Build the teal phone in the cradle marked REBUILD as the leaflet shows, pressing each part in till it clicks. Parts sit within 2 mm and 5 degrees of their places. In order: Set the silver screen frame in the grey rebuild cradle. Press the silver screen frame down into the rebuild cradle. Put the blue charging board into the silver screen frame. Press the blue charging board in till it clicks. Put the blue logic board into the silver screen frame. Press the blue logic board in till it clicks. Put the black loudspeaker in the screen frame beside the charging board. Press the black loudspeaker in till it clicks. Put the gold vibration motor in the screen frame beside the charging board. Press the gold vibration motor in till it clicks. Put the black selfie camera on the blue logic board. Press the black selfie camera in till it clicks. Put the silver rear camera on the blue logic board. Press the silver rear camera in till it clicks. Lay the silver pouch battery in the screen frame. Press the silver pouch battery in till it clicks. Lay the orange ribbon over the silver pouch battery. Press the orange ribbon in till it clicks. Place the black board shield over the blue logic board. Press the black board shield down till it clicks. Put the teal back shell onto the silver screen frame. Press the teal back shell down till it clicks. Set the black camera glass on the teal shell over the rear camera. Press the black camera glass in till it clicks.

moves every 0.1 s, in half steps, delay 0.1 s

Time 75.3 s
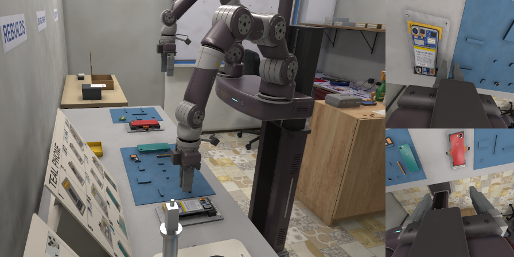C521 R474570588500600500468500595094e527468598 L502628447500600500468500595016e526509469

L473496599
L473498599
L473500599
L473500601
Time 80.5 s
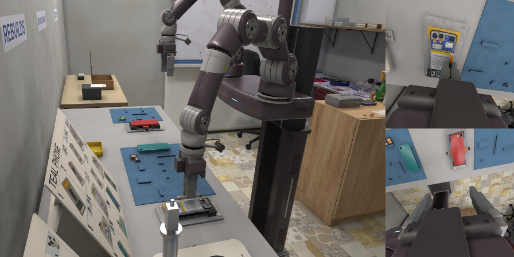C521 R474570587499600500468500595094e527468598 L504628438500600501468499595007e529511463

hold
hold
hold
hold
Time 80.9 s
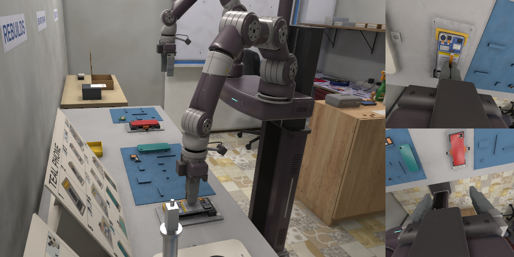C521 R474570588499600500468500595094e527468598 L506629433500600501468499595007e531513461

hold
L500506502
L500514502
L500512502
L500506500
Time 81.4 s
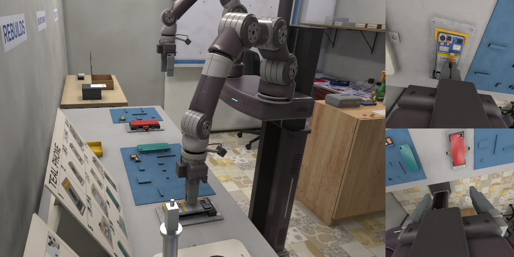C521 R474570588499600500468500595094e527468598 L506630434500600501468499595007e530514461

L500502502
L502500502500500500506
hold
hold
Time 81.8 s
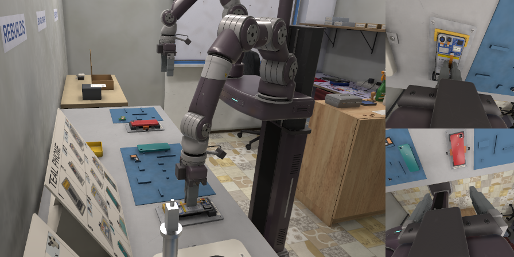C521 R474570588499600500468500595094e527468598 L505632433500600501468499595012e530515461

L500494502
L501488504
L497488510
L496494519
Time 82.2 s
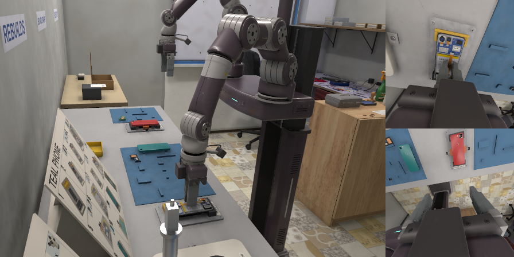C521 R474570587500600500468500595094e527468598 L505631434500600501468499595013e530514461

L498500514
L499506506
L502514502
L502516502
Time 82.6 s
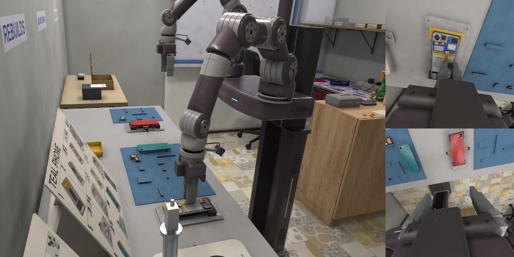C521 R474570588499600500468500595094e527468598 L505631436500600501468499595013e529514462

L502514502
L502514502500500500500
L502508502
L502502500
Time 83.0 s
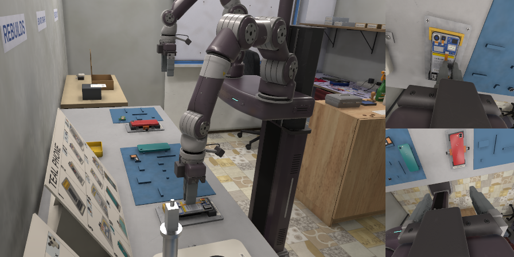C521 R474570588499600500468500595094e526468598 L505631436500600500468500595013e529515462

hold
hold
hold
L502490502
